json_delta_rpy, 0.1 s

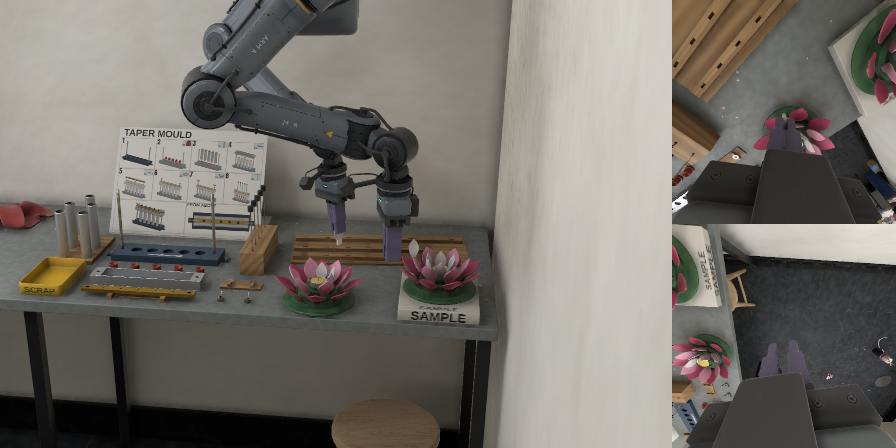R 142 -250 242, 0 0 -100, 0 -100 0, 15. L 88 148 144, 10 -7 -99, 48 -87 11, 4. Base. Camera -158 -1797 898, 11 93 -36, 99 -12 1

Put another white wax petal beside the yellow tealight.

{"left": {"position": {"x": -15.2, "y": -14.0, "z": 0.3}, "rotation": {"roll": 0.9, "pitch": 0.1, "yaw": 2.5}, "grip": 0.00}}
